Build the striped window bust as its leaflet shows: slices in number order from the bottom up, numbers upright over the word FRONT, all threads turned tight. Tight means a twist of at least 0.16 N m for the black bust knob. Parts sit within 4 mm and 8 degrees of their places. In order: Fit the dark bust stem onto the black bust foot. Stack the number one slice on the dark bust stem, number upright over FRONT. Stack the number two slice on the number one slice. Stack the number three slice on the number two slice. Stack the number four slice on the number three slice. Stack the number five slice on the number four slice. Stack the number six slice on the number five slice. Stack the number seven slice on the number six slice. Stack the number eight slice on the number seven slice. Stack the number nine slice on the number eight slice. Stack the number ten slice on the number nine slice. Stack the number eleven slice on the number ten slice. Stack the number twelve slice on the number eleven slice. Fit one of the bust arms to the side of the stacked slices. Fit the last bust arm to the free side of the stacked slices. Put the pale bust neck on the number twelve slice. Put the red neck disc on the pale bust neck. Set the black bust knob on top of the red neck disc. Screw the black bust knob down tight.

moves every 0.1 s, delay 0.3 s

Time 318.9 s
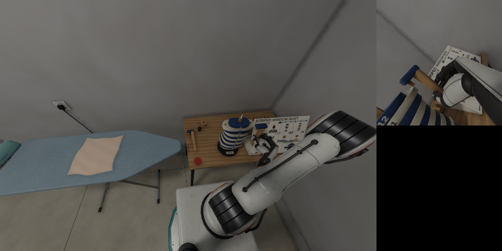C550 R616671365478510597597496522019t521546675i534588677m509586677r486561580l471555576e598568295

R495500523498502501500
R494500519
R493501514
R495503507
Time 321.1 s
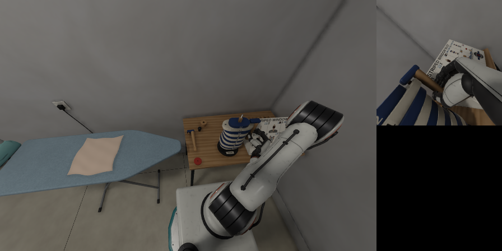C550 R613677378480513597598498520019t521546675i534588677m509586677r486561580l471555576e591570308

hold
Rt501514496i499493498m499492497l500499501
Rt499500500i500499500m500499500l500500501
Rt500499500i500501500m500501500l500501500
Rt500499500i500502500m500502500l501501500
Rt500499500i500502500m500502500
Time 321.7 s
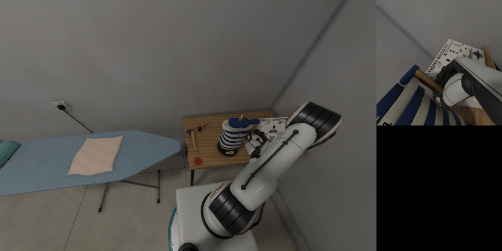C550 R613677378480513597598498520020t521546675i534588677m509586677r486561580l471555576e592571308

Rt500498500i500503500m500503500
Rt500493500i500507500m500508500r500497504l501500502
Ri500505500r500498504l501499503
Rt500494500i500504500r500497509l500501505
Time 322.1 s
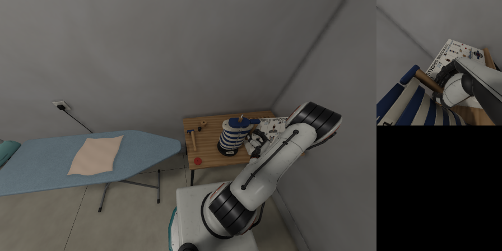C550 R613677378480513597598498520025t521543676i534590678m509589677r486561580l470555576e592571308

Rt501494501l500501505
R498500500500501500500t501494501i499501500r499500505l500501504
Rt501493501r500500503
R497500500500500500500t501494501m500501500r500500503l501500502
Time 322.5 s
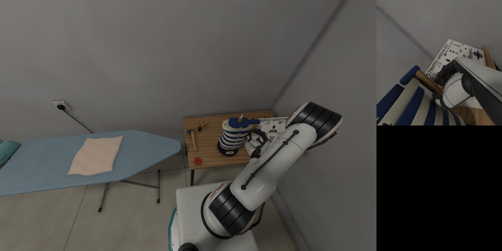C550 R613677378480513597598498520036t521540676i534596678m509596677r486558585l470555579e592571308

Rt501493501r500500503
R498500499r500500502
R499500496t501493501
R501499487
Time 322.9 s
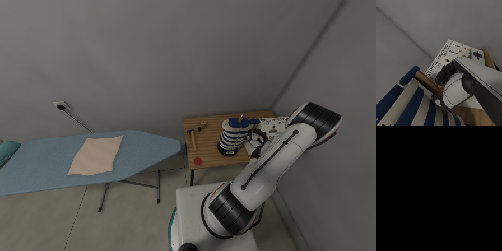C550 R613677378480513597598498520038t521538676i533597678m509597677r486558591l470555584e592572308

R503498475t500495501
R510492468499499498500
R520483466497496494500t500502500
R526472474494491489500t500505499
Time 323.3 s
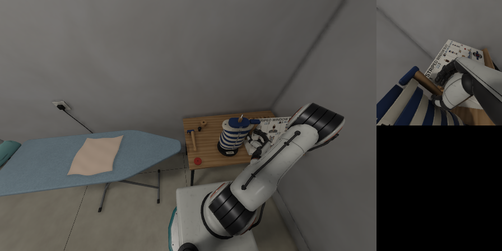C550 R614677376480513597598498520042t522534677i533597678m509597677r486558593l470555584e594571306

R528464485491487484500
R525462495489485481500
R520462500488484481500
R513464504487484482500
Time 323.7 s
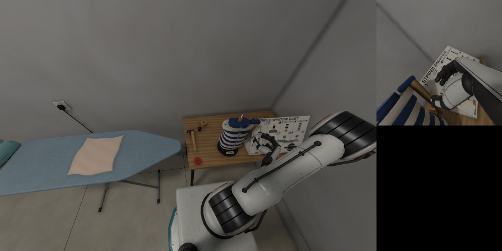C550 R621671363476520595596491526043t522533677i533597678m509597677r486558593l470555584e597564290

R508465507486485482500
R503465510486485482500
R498466512487485482500
R494468513487486482500
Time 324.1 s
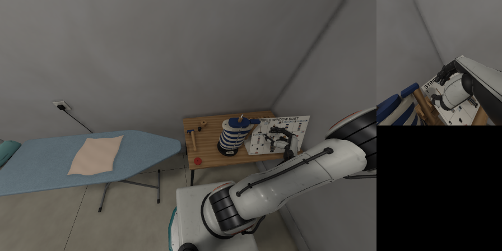C550 R628657362463544582582474551041t522535676i533597678m509598677r486558593l470555584e585549278

R490468515486486481500
R486470515486486481500
R484472515486486481500
R482476515487487481500
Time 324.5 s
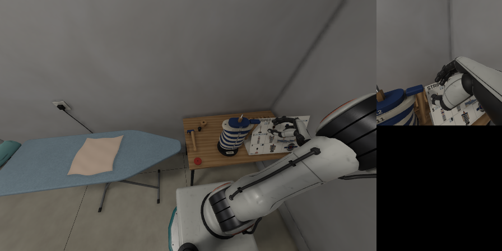C550 R628644366462569561560468574041t522535676i533597678m509598677r486558593l470555584e570539275

R480480515487487481500
R479486514487487481500
R478491514487487481500
R477500515487487481500
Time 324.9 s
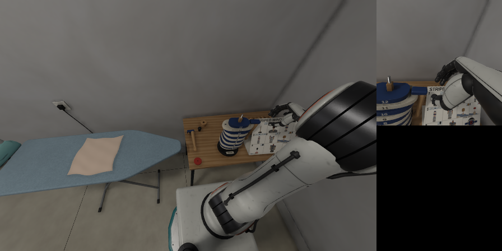C550 R623634371474589537534473590041t522535676i533597678m509598677r486558593l470555584e556534273

R476509516487487481500
R479513515489488484500
R485510511493492489500
R491506506496495494500
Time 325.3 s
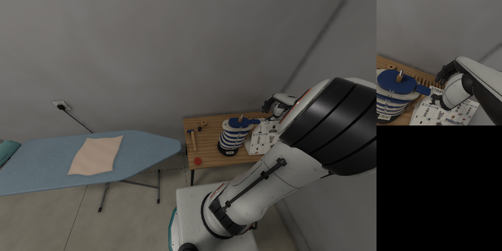C550 R615631376496599514509487599041t522535676i533597678m509598677r486558593l470555584e547532272

R495503502
R498501500500499499500
hold
hold
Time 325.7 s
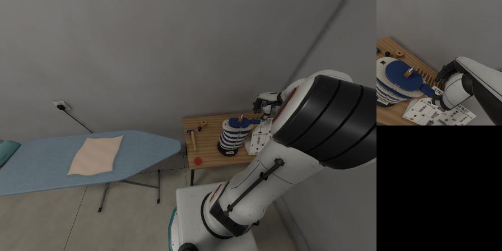C550 R609636381513599501494500600041t522535676i533597678m509598677r486558593l470555584e546532274

R500499499
hold
hold
hold
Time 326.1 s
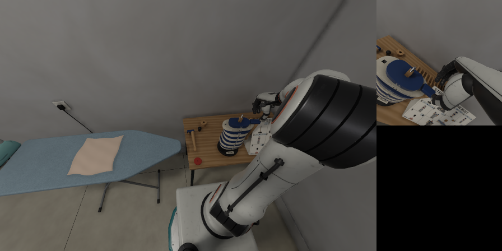C550 R609637381514599501493500600041t522535676i533597678m509598677r486558593l470555584e546532274

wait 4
R500505499
R501512499
R502520499
R502525499500501500500
R501523499
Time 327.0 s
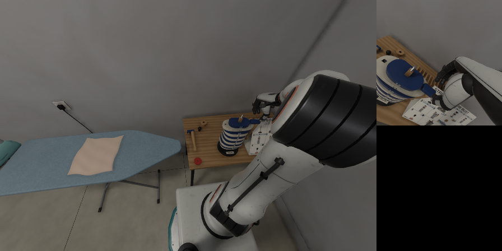C550 R609638381514599501493500600041t522535676i533597678m509598677r486558593l470555584e546532275

R502517499
R501511499
R500507499
R500503499
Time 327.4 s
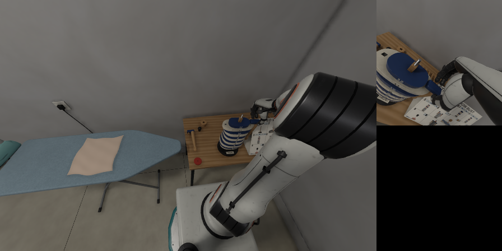C550 R610648381514599501494500600041t522535676i533597678m509598677r486558593l470555584e549533278

hold
hold
Rt500501500i500499500m500498500
Rt500507500i500493500m500492500
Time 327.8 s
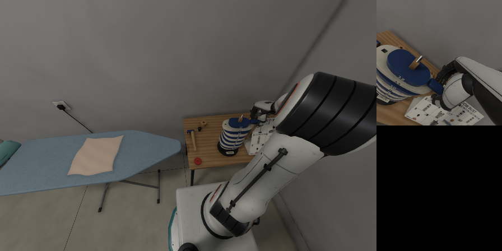C550 R610651380514599501494500600041t522535676i533597678m509598677r486558593l470555584e550534280

Rt499500500i500501500m500501500
Rt500508498i500497499m500497499r500500499l500500499
Rt501519495i499491498m500492497r500500496l500500496
Rt503530491i498484496m499485495l501500496
Rt503528491i498485496m499486495r500500496l501501496
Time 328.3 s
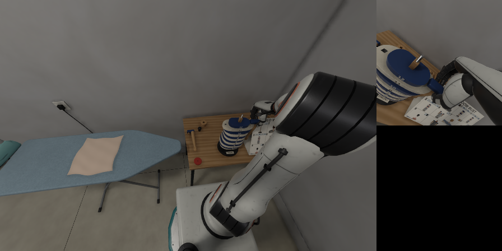C550 R610651381514599501494500600035t521538676i533595678m509595678r486558593l470555584e550534280

Rt503528491m499486495r500500496l501501496
Rr500500496
Rr499501496l500501497
Rr499501496l500501497
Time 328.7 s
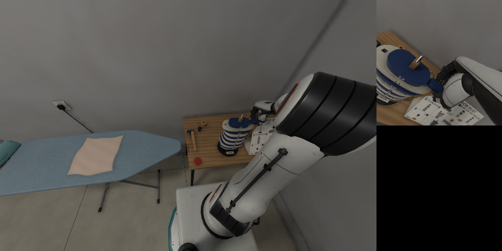C550 R610651380514599501494500600026t522544675i533592677m509592677r486557588l470556580e550534280

hold
Rr500501497l500501497
R499497500
R499495500t502528490r500502498l500501498
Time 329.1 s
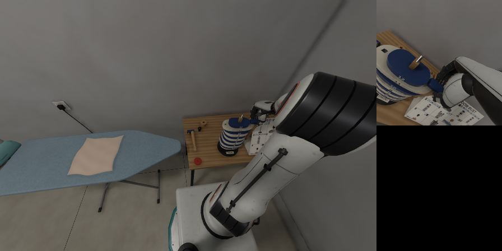C550 R610651380514599501494500600026t522544675i533592677m509592677r486558583l470558575e550534280

R500490500
R500486498500501500500
R501485494500505499500r499502499
R501486489500510498500
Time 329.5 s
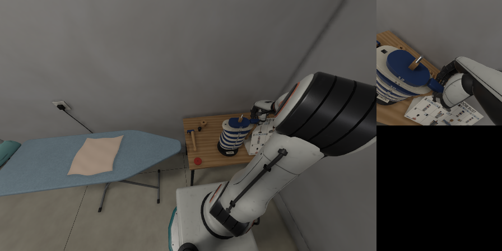C550 R610650381514599501494500600026t522544675i533592677m509592677r486560580l469559573e550534279

R501490485500513497500
R500493483500515497500
R500495483500516497500
R499495484500515497500
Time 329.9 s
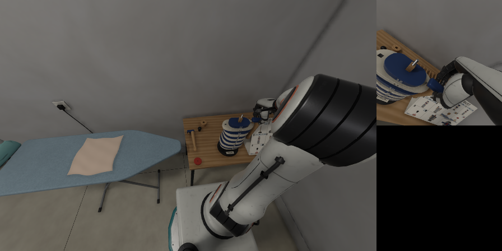C550 R611644377516599499505500600026t522545675i533592677m509592677r485561580l469559572e546532275

R497497486499514498500
R495499486499514499500
R494500486499514499500
R493499486499514499500
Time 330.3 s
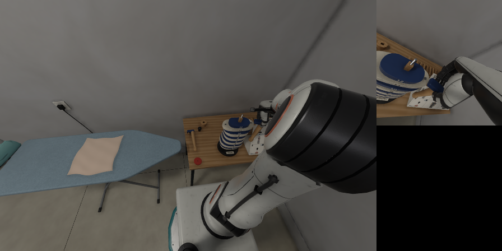C550 R611642370519598496528499596026t522545675i533592677m509592677r485561580l469559572e540531268

R492499486499515500500
R491499486499516500500
R491499486499516500500
R488500485499518500500
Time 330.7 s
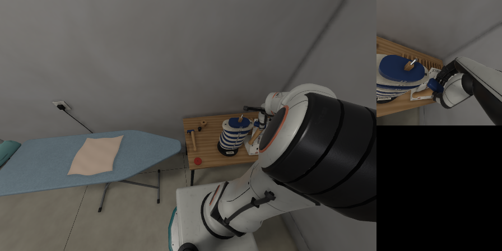C550 R609642364518598491548499588026t522545675i533592677m509592677r485561580l469559572e535530262

R482500482499524500500
R478500480499529500500
R475499482499530499500
R473500486498530500500
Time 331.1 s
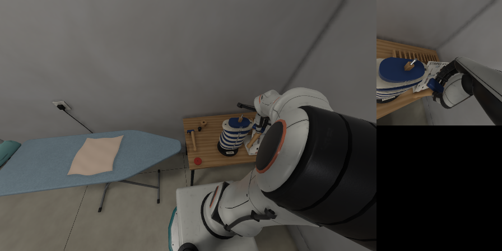C550 R604642357514598487570499571026t522545675i533592677m509592677r485561580l469559572e533530258

R471501489498531501500
R470501492498531501500
R469501495498530501500
R468501499498530502500
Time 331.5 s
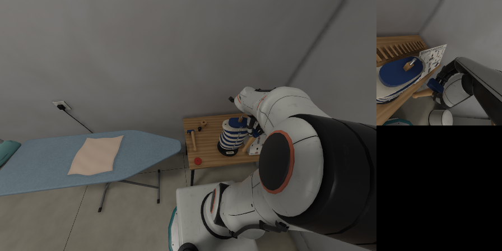C550 R592642350508598483594498533026t522545675i533592677m509592677r485561580l469559572e533530256

R468501502498531502500
R468500506498531502500
R469501510498530502500
R471501513498530503500
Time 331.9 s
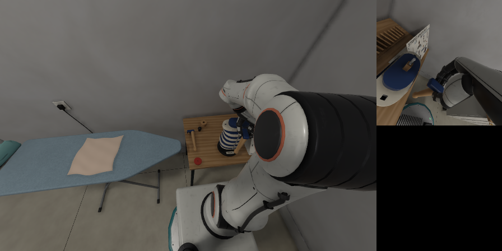C550 R578642348500598482599498487026t522545675i533592677m509592677r485561580l469559572e535530266

R473501515499531503500
R475500518499531502500
R477501521499531502500
R480501524500531502500
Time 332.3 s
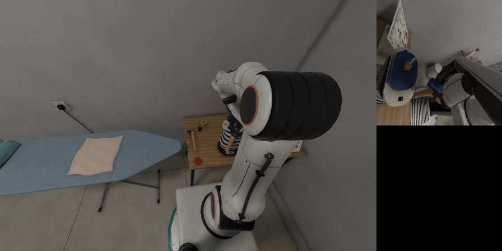C550 R565642353491598483583499444026t522545675i533592677m509592677r485561580l469559572e536533283

R483500525500530502500
R485500522500529502500
R487500517501528502500
R490500511501524502500
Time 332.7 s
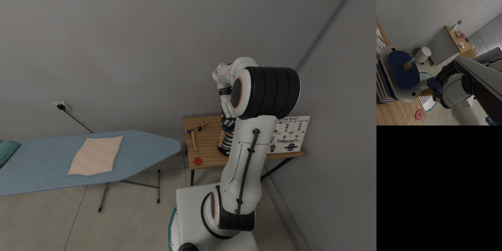C550 R556642363485598489549498413026t522545675i533592677m509592677r485561580l469559572e537539299

R493499506501517502500
R495499502501510502500
hold
R499499500501501501500
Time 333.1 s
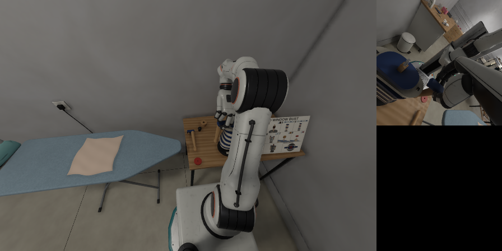C550 R550642371481598496513498401026t522545675i533592677m509592677r485561580l469559572e540544308

hold
hold
hold
hold
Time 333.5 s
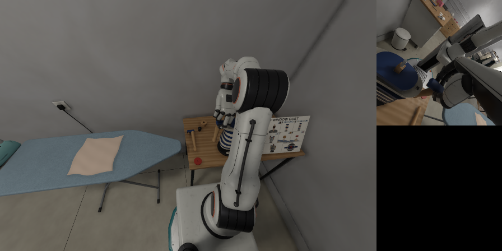C550 R549642372480598498507499400026t522545675i533592677m509592677r485561580l469559572e541545309

hold
R501499498
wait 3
Rt501527491i499485496l502498503
hold
Rr500500499
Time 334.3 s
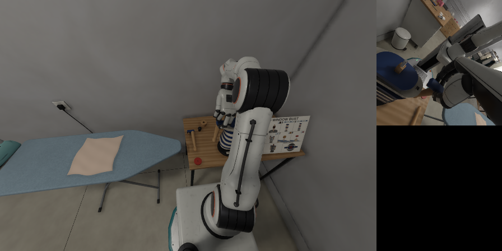C550 R550642371480598498507500400026t522545675i533592677m509592677r485561580l469559572e541545308

Rt502528490l502498502
Rl502498502
Rl502498502
hold
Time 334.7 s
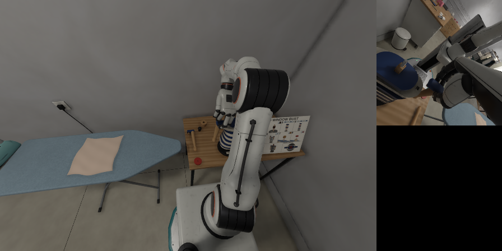C550 R550642371480598498507499400026t521544675i534591678m509592677r486561580l470556575e541545308

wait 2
R502500501500501500500
R504501504
R507503508499501500500
R510504511
R511505510500501500500
R510504507500501500500
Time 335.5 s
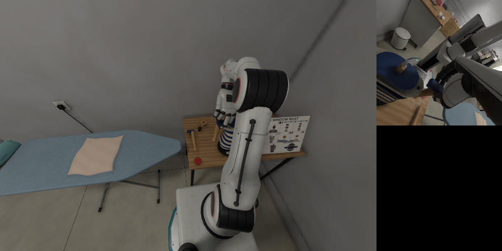C550 R550643372480598498506499400026t521544675i534591678m509592677r486561580l471554576e541545310

R505504504
R501505502
R498503499
R498501497
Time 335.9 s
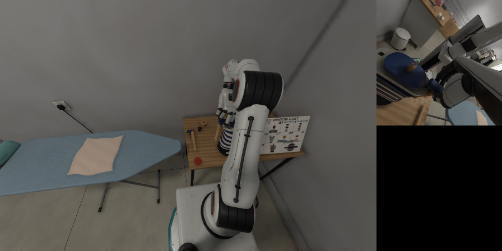C550 R555645377480598497505498400026t521544675i534591678m509592677r486561580l471554576e543549315

R500500496
R502499497
R503499499
R502500501
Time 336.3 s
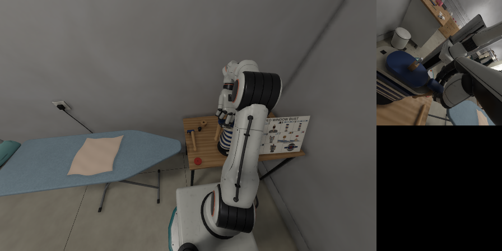C550 R555647377480598497505498400026t521544675i534591678m509592677r486561580l471554576e544550315

R501501500
R499501499
hold
hold
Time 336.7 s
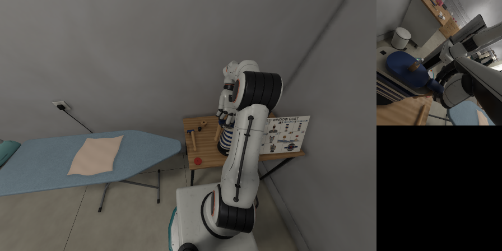C550 R555647377480598497505498400026t521544675i534591678m509592677r486561580l471554576e544550316

hold
R500502499
R501506499
R500507499
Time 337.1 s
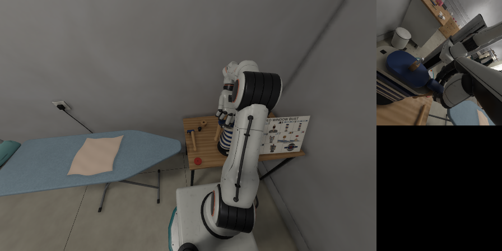C550 R555648377480598497505498400026t521544675i534591678m509592677r486561580l471554576e544550316

R500505499
hold
hold
Rt502521493i499489497m499489496l500499501
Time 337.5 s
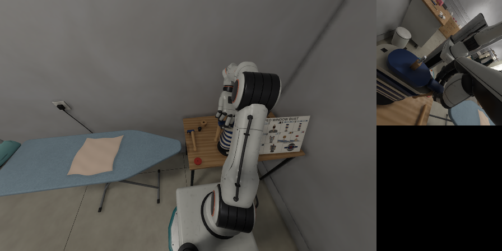C550 R555650377480598497505498400026t521544675i534591678m509592677r486561580l471554576e544551316

Rt500507498i500496499m500496499l500500501
R500500499t500499500i500501500m500501500r500500499l500501500
Rt500499500r500500501l501501500
Rt500499500i500502500m500502500r500500501l501500500
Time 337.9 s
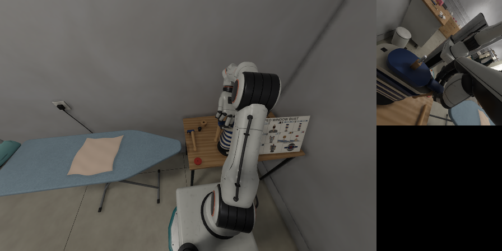C550 R555651377480598497505498400026t521544675i534591678m508592677r486561580l470554576e544551317

Rt500499500i500503500m500502500r499500500
Rt500494500i500506500m500506500r500499501l501500501
Rt501490500i500511500m500508500r500498506l501501504
Ri500510500m500506500r500499506
